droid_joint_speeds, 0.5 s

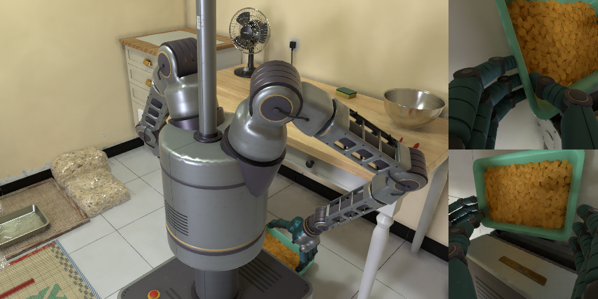R joints 46 103 14 89 4 -8 33, 438 -11 252, 11 53 -84, 8 -85 -52, 202, tips 0 -118 231, 37 115 234, 0 115 234, -37 115 234. L joints 87 115 29 62 -20 8 -2, 406 306 109, 41 -38 -83, -24 -92 30, 0, tips 0 22 231, 37 -17 234, 0 -6 233, -37 0 231. Torso joints 19. Camera -660 -755 1491, 59 64 -49, 74 -68 0

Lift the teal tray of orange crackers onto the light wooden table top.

[0.00, 0.00, 0.00, -0.01, 0.01, 0.01, 0.00, 0.00, 0.000, 0.000, 0.000, 0.000, 0.000, 0.000, 0.000, 0.000, 0.000, 0.000, 0.000, 0.000, 0.01, 0.01, 0.01, -0.01, -0.01, 0.02, -0.03, 1.00, 0.000, 0.000, 0.000, 0.000, -0.003, -0.001, 0.000, 0.000, 0.000, 0.000, 0.000, 0.000, 0.000]
